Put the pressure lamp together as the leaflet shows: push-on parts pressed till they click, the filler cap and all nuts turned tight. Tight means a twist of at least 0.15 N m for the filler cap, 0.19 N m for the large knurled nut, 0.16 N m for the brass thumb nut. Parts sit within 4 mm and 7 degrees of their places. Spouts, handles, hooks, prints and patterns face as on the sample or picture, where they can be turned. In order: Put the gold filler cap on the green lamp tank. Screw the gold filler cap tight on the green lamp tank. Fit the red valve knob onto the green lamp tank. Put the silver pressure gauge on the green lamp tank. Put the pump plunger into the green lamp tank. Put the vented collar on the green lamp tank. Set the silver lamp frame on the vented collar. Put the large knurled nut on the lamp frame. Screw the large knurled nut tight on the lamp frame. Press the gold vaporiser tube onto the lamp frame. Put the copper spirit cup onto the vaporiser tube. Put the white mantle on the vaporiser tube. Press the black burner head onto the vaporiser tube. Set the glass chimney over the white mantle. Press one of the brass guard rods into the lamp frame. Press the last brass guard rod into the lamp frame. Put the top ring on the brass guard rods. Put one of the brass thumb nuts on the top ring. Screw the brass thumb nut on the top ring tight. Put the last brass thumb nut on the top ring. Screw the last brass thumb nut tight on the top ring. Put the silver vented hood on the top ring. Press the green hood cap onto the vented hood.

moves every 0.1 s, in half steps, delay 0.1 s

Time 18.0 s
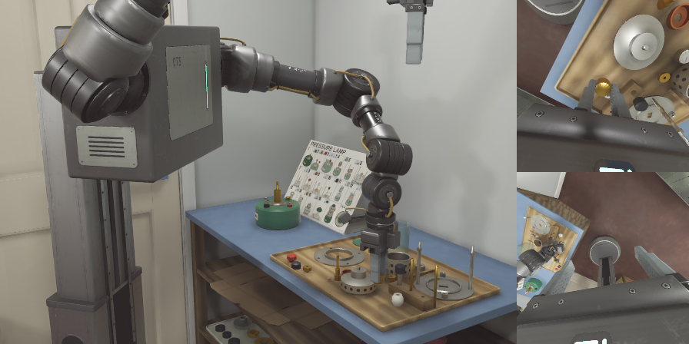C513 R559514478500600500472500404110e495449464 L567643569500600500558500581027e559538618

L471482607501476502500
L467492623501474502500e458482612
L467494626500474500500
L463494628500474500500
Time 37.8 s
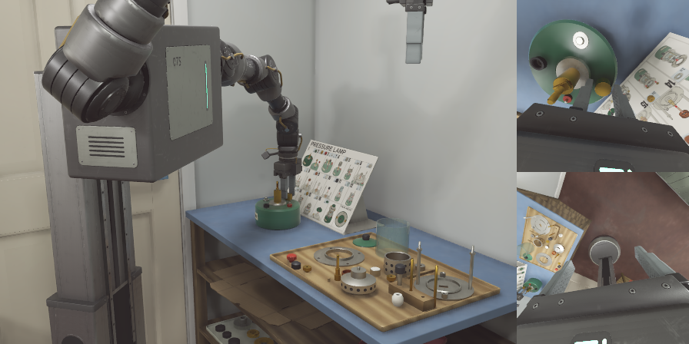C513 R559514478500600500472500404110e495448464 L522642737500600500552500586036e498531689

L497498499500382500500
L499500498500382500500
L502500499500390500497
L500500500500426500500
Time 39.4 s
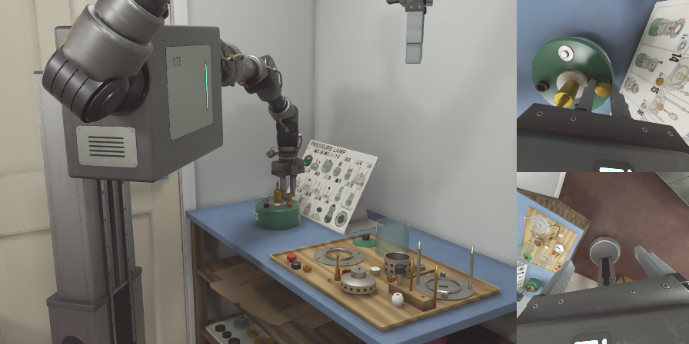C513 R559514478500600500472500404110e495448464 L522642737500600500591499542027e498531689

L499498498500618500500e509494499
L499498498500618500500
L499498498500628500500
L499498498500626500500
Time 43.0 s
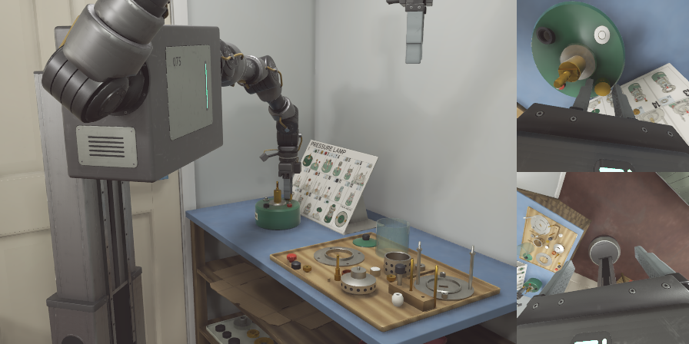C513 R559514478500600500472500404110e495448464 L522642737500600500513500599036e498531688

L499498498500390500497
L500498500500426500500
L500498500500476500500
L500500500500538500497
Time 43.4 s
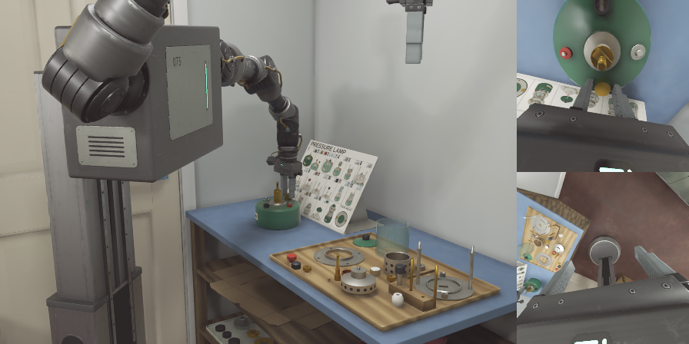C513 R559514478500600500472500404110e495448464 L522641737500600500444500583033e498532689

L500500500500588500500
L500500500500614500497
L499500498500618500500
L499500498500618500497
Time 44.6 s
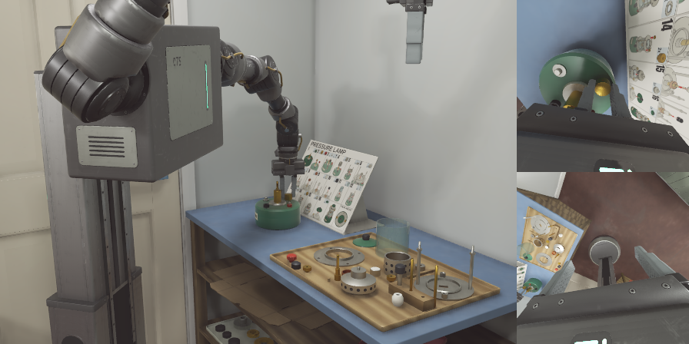C513 R559514478500600500472500404110e495448464 L522642737500600500600500501027e498531688

L499500498500618500500
L499500498500618500500
L499500498500618500500
L499500498500618500500
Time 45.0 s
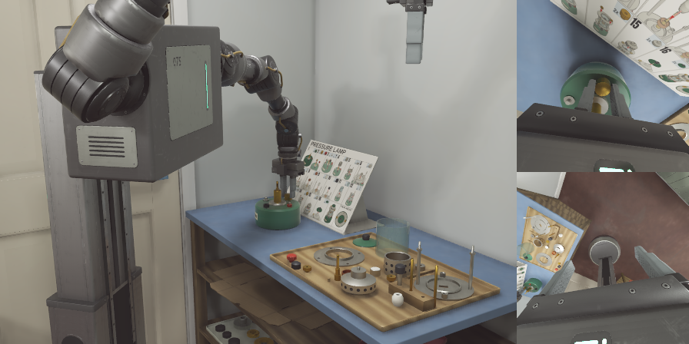C513 R559514478500600500472500404110e495448464 L522642737500600500568500427027e498531688

L499500498500618500500e509496499
L499500498500618500500
L499500498500626500500
L500500500500624500500
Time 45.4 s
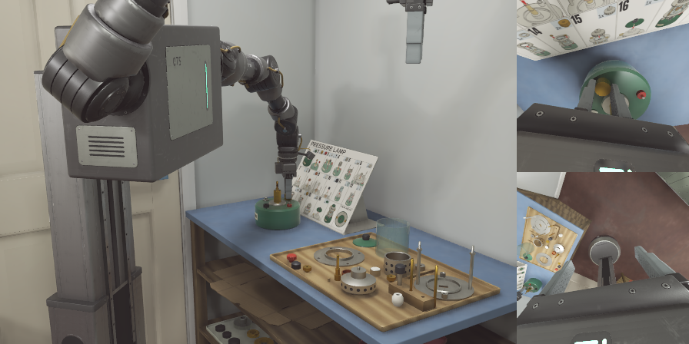C513 R559514478500600500472500404110e495448464 L522642737500600500494500400027e499531688

L500500500500610500500
L500500500500572500500
hold
hold
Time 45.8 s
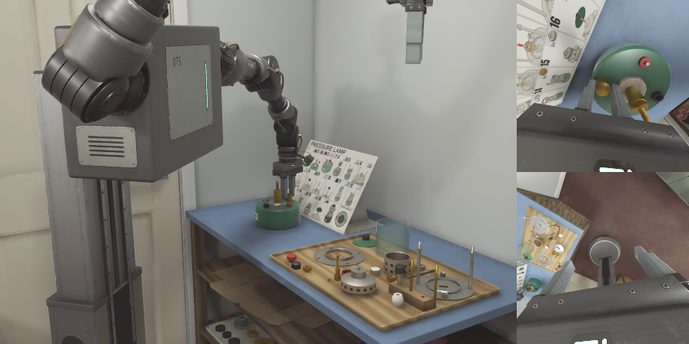C513 R559514478500600500472500404110e495448464 L522642737500600500428500431027e500531688

hold
L500498500500454500509
L500498500500408500500
L500498500500384500500
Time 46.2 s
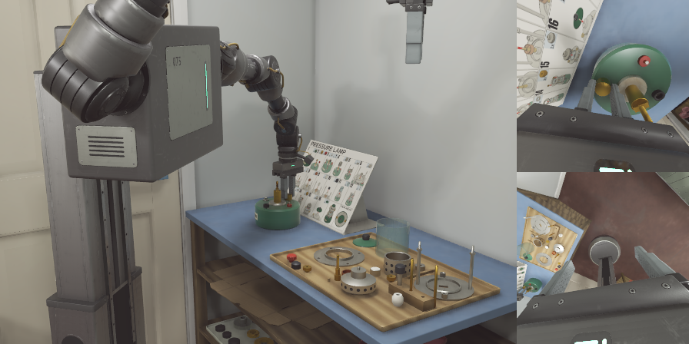C513 R559514478500600500472500404110e495448464 L522642737500600500434500425027e500531688

L500498500500382500500
L499500498500382500500
L499500498500382500500
L500500500500382500500
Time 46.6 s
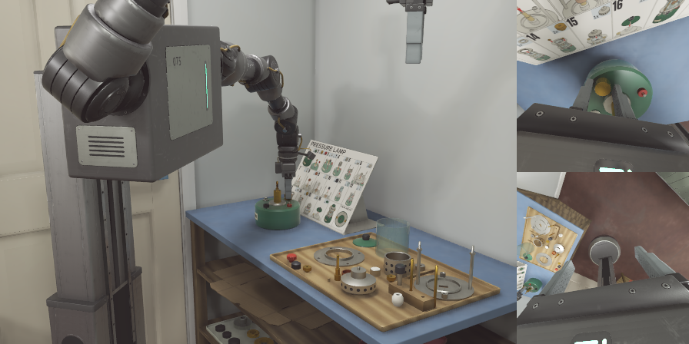C513 R559514478500600500472500404110e495448464 L522642737500600500510500401036e499531688

L498498501500384500500
L498500501500382500500
L500500500500382500500
L500500500500382500500
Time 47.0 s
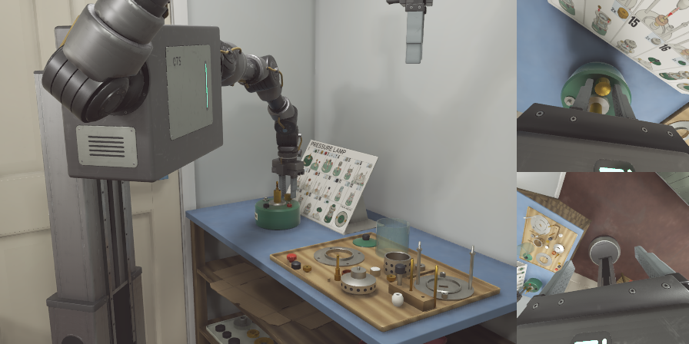C513 R559514478500600500472500404110e495448464 L522642737501600500580499440036e499531688

L499498498501382502500
L499498498501382502500
L499498498500384500500
L498500501500382500500
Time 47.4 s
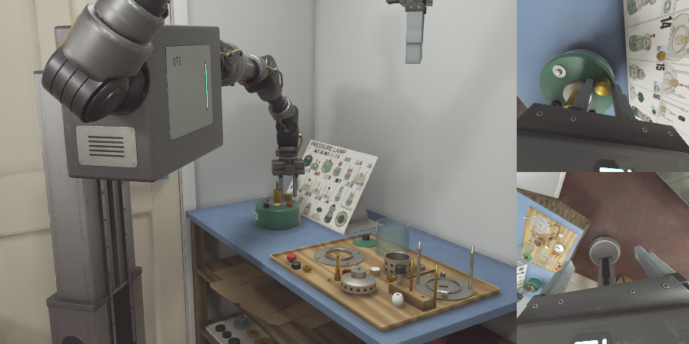C513 R559514478500600500472500404110e495448464 L522642737500600500598500519036e499531688

L498500501500382500500
L500500500500382500500
L499498498500382500500
L499498498500382500500
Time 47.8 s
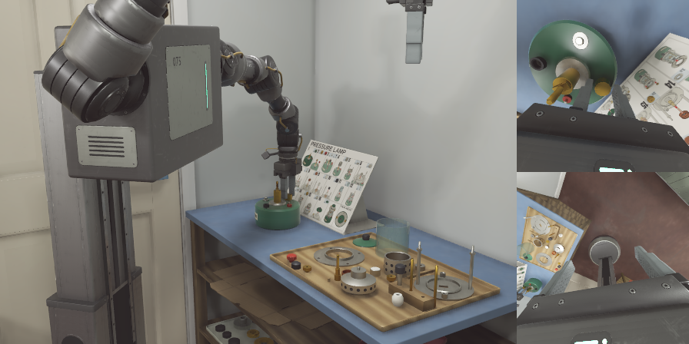C513 R559514478500600500472500404110e495448464 L522642737500600500552500586036e498531688

L500498500500384500500
L500500500500382500500
L499500498500390500497
L499500498500428500500
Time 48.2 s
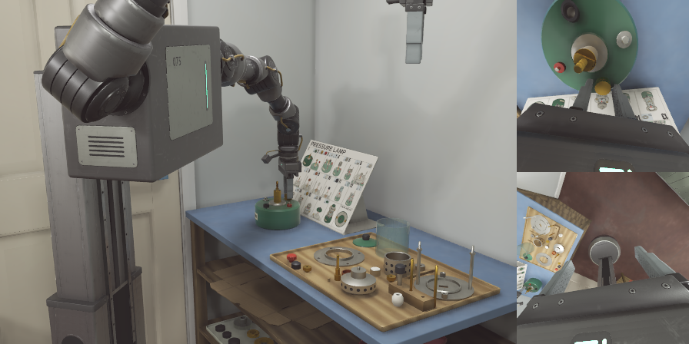C513 R559514478500600500472500404110e495448464 L522641737500600500471500596036e498532688

L500498500500476500500
L500500500500538500497
L500500500500588500500
L500500500500614500497
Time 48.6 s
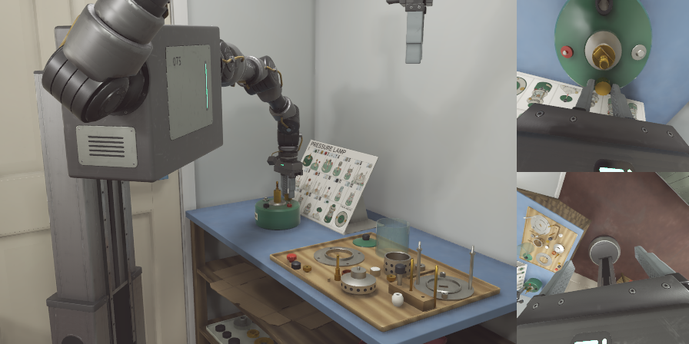C513 R559514478500600500472500404110e495448464 L522641737499600500451500587031e498532688

L500498500500618500500
L500498500500616500497
L500498500500618500500
L500498500500618500497
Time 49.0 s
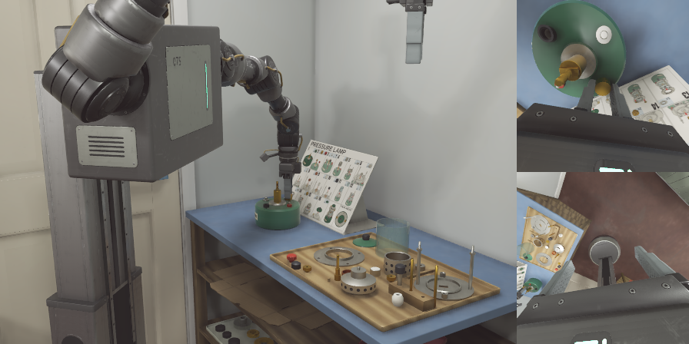C513 R559514478500600500472500404110e495448464 L522642737500600500530500595027e498532688

L500498500500618500500
L500498500500618500497
L500498500500618500500
L500498500500618500500
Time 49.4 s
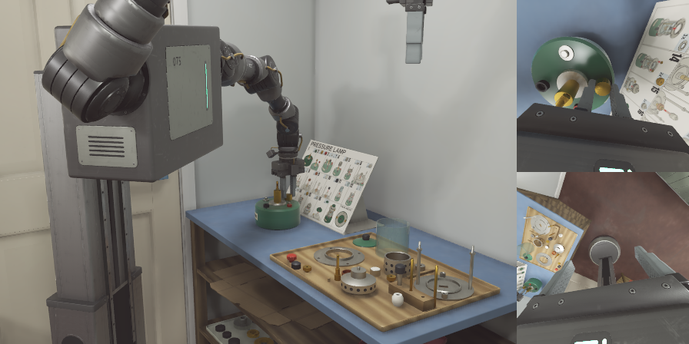C513 R559514478500600500472500404110e495448464 L522642737500600500591500542027e498531688

L500498500500618500500
L500498500500618500500
L500498500500618500500
L499498498500618500500
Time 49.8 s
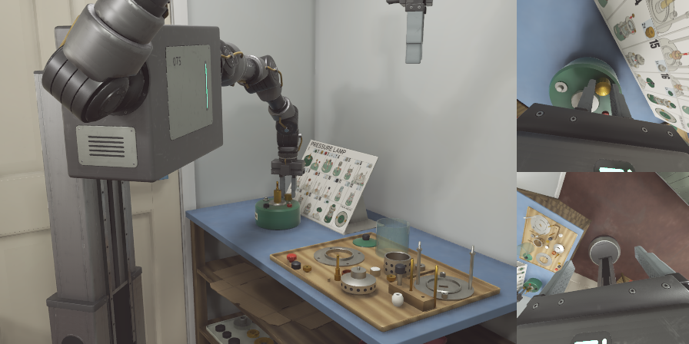C513 R559514478500600500472500404110e495448464 L522642737500600500592500461027e498531688

L499498498500618500500
L499498498500618500500
L499498498500618500500e507498500
L499498498500618500500
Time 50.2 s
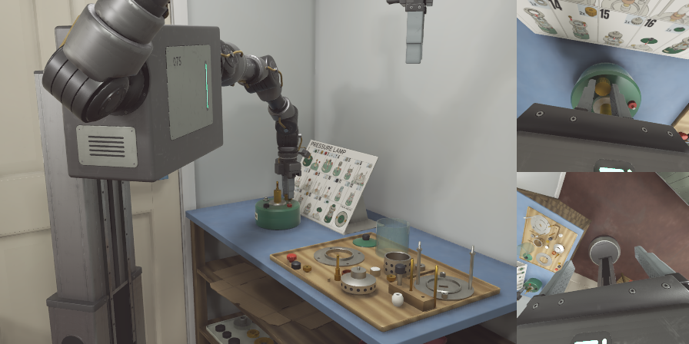C513 R559514478500600500472500404110e495448464 L522642737501600500533500406027e498531688

L499498498500620500500
L497498499500620500500
L498498501500610500500
L498498501500572500500
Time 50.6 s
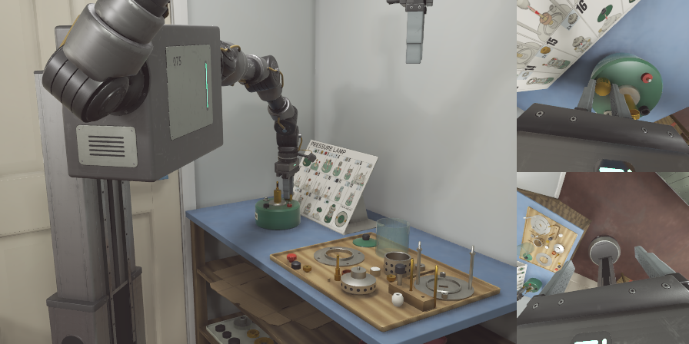C513 R559514478500600500472500404110e495448464 L522642737500600500452500412027e499531688

hold
hold
L499498498
hold
L499498498500500500500
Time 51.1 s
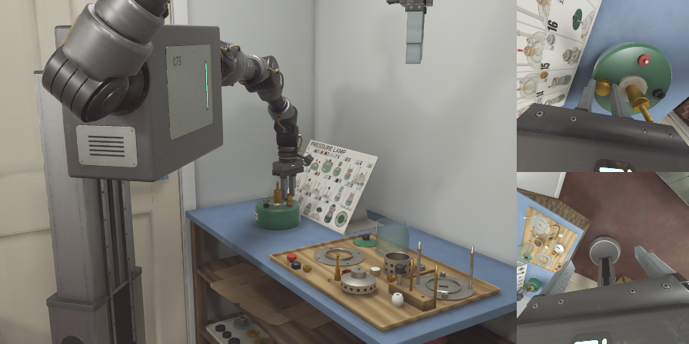C513 R559514478500600500472500404110e495448464 L522642737500600499427500432027e499531688

hold
L499498498500476500509
L499498498500432500500
L499498498500396500500
L500500500500384500500
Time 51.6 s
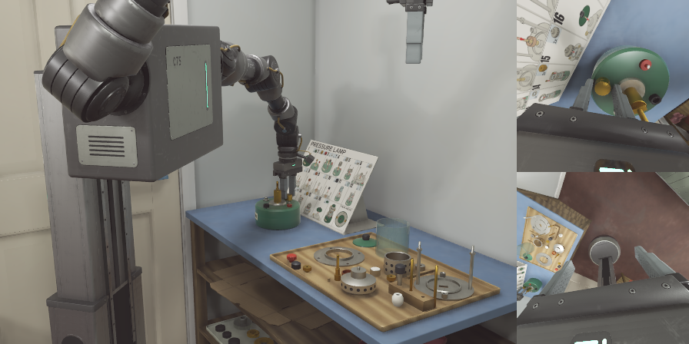C513 R559514478500600500472500404110e495448464 L522642737500600500442500418036e499531688

L500500500500384500500
L500500500500382500500
L500500500500382500500
L500498500500384500500
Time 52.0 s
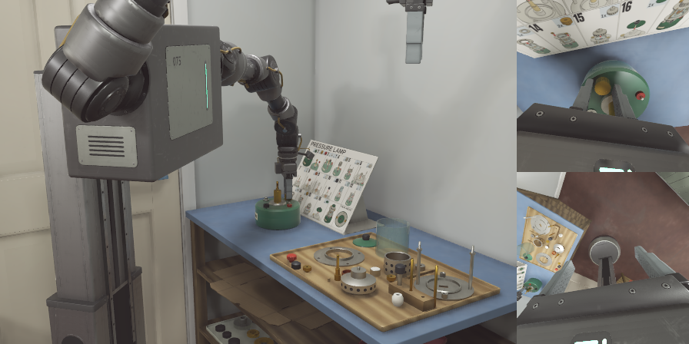C513 R559514478500600500472500404110e495448464 L522642737501600500521500402036e499531688

L500498500500384500500
L500498500500382500500
L500500500500382500500
L499500498500382500500
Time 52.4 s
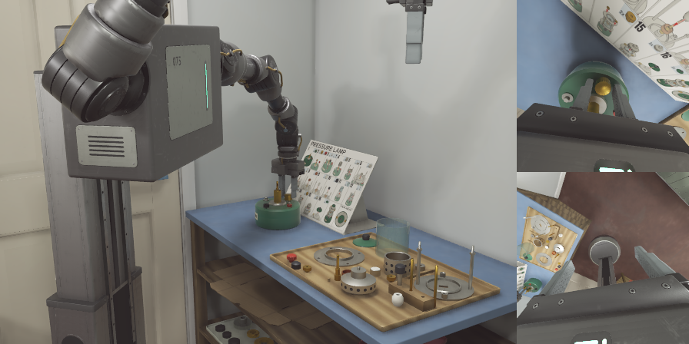C513 R559514478500600500472500404110e495448464 L522641737501600500586500449036e498531688

L499500498500384500500
L500498500500382500500
L500498500500382500500
L499500498500382500500
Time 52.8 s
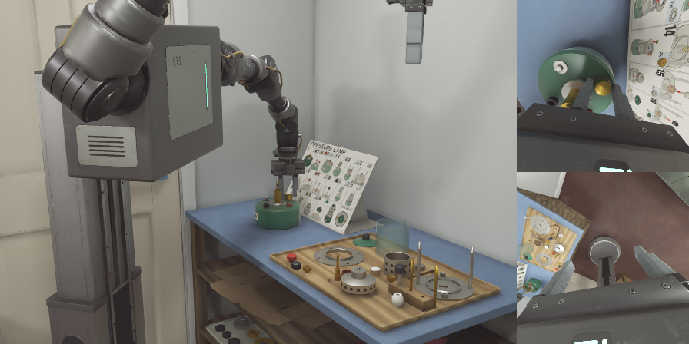C513 R559514478500600500472500404110e495448464 L522642737500600500596500530036e498531688

L499500498500382500500
L500500500500384500500
L500498500500382500500
L499498498500382500500
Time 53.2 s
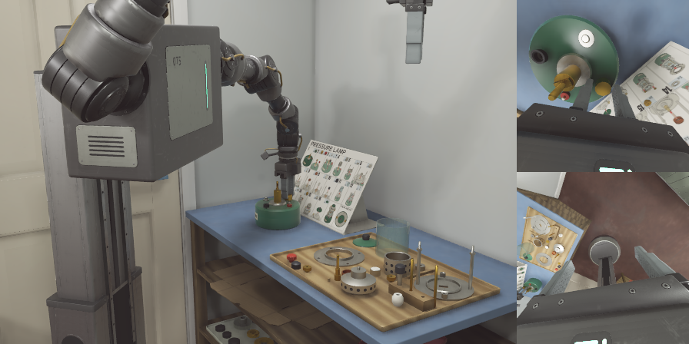C513 R559514478500600500472500404110e495448464 L522642737500600501542499591036e498531688

L500498500500382500500
L500500500500382500500
L500500500500406500497
L497500499500450500496
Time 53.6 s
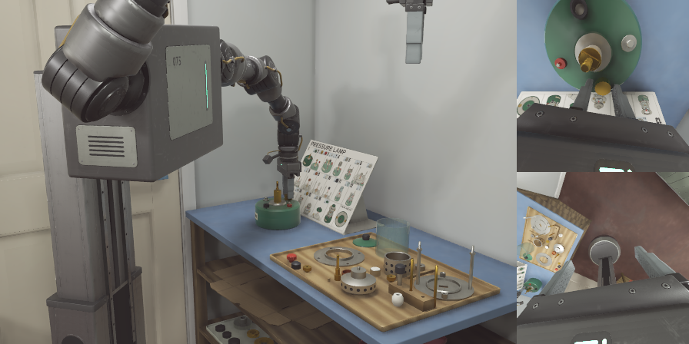C513 R559514478500600500472500404110e495448464 L522641737500600500461500592036e498532688

L500500500500508500500
L500498500500566500497
L500498500500604500500
L500500500500616500497
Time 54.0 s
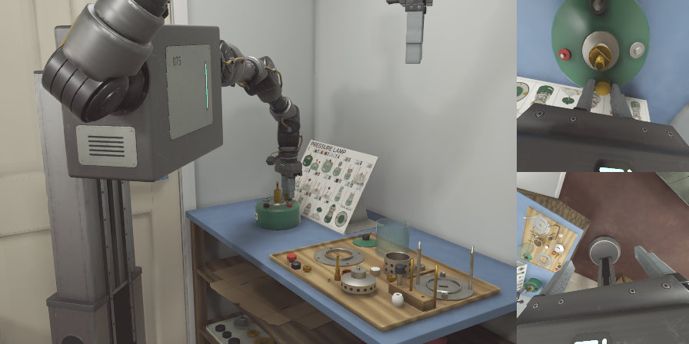C513 R559514478500600500472500404110e495448464 L522642737500600500460500591029e498532688

L500500500500618500500
L499502498500618500500
L499502498500618500500
L499502498500618500500
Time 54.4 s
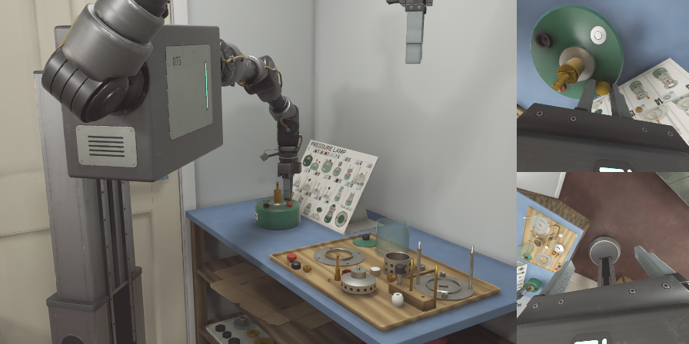C513 R559514478500600500472500404110e495448464 L522641737500600501540499592027e498532688

L499502498498618501500
L499502498498618501500
L499502498500618500500
L499502498500620500500
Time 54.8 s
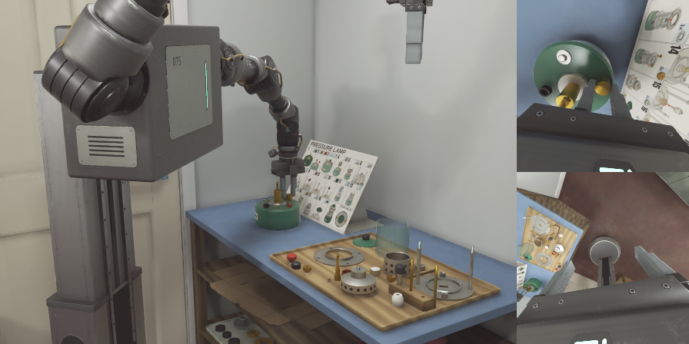C513 R559514478500600500472500404110e495448464 L522641737500600500595500533027e498532688

L499502498500618500500
L499504498500618500500
L499504498500618500500
L499504498500618500500
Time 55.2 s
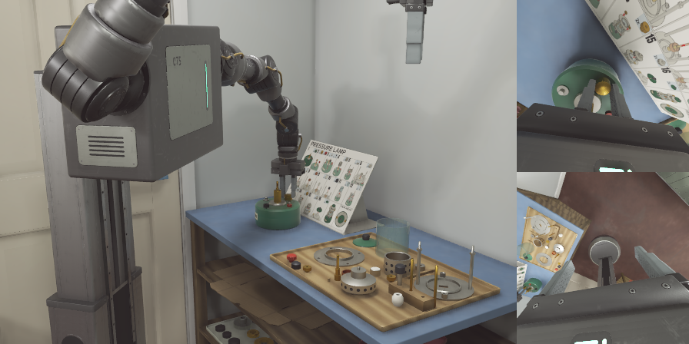C513 R559514478500600500472500404110e495448464 L522642737501600500587500451027e498531688

L499504498498618501500
L499504498498620501500
L499504498500618500500
L499504498500618500500
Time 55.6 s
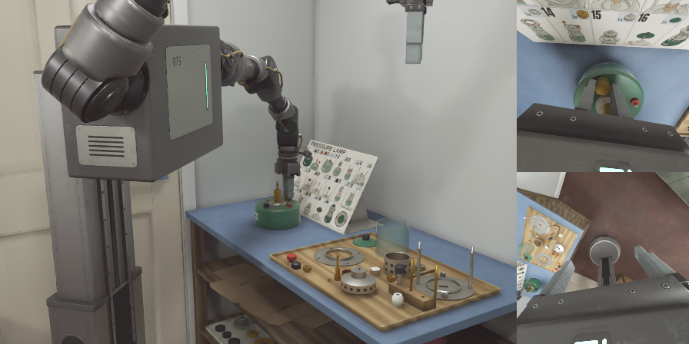C513 R559514478500600500472500404110e495448464 L522642737500600500522500403027e499532688

L499504498500618500500
L499504498500620500500
L497504499500594500500
L497504499500548500500
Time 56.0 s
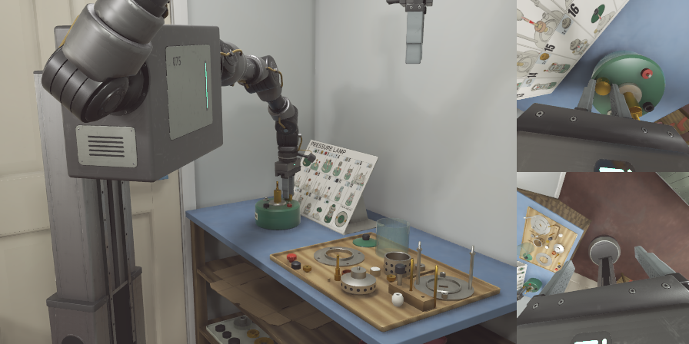C513 R559514478500600500472500404110e495448464 L522642737501600500443500418027e499531688

hold
hold
L500502500
L500500500499492503509
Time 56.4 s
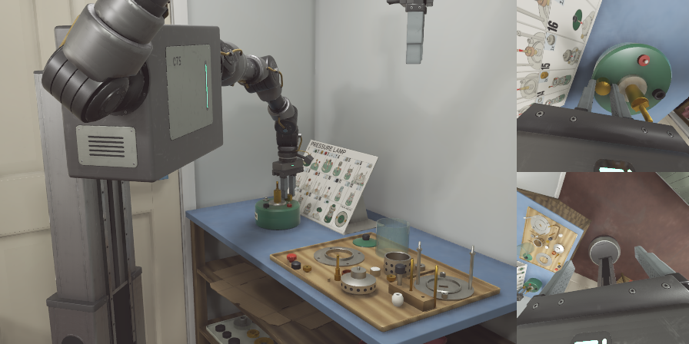C513 R559514478500600500472500404110e495448464 L522642737501600500427500432027e499531688

L500500500500458500500
L500500500500418500500
L498498501500396500500
L499498498500394500500
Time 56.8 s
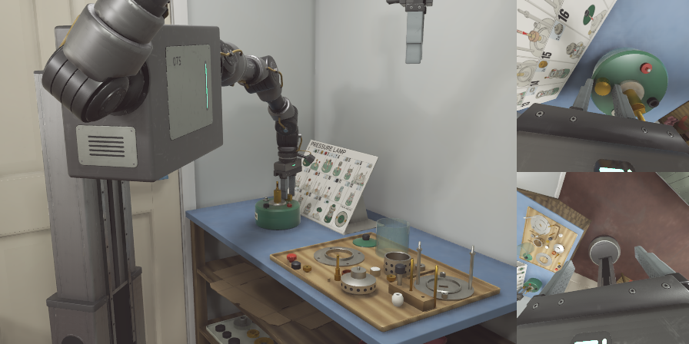C513 R559514478500600500472500404110e495448464 L522642737500600500448500414036e498531688

L500498500500394500500
L500498500500392500500
L500500500500392500500
L500500500500394500500
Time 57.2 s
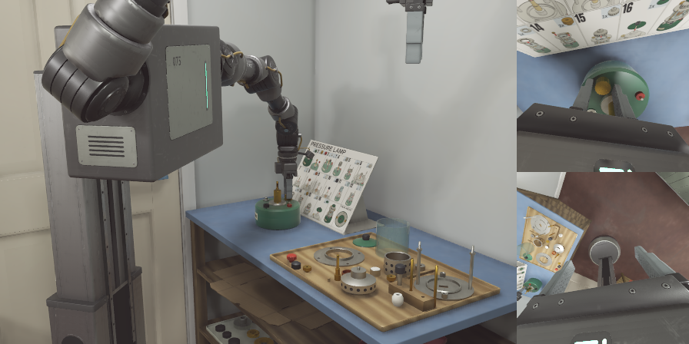C513 R559514478500600500472500404110e495448464 L522642737501600500521500402036e498531688

L500500500500394500500
L499500498500394500500
L499500498500392500500
L500498500500392500500
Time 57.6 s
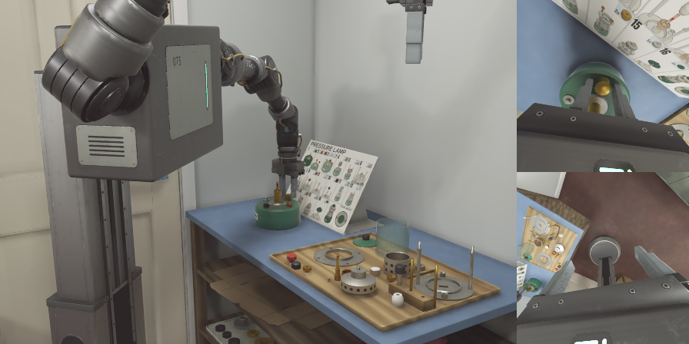C513 R559514478500600500472500404110e495448464 L522642737501600500582500443036e498531689

L500498500500392500500
L497500499500400500497
L499500498500434500500
L500500500500476500497
